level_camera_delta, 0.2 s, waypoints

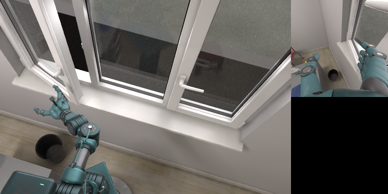R -399 1179 569, -70 33 63, 66 -2 75, 115, tips 0 -68 145, 35 65 147, 12 65 147, -12 65 147, -35 65 147. Camera 2418, 6 89 46, 100 -6 0

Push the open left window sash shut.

R502512508496504484484t500508499i500490499m500490499r500490499l500490499
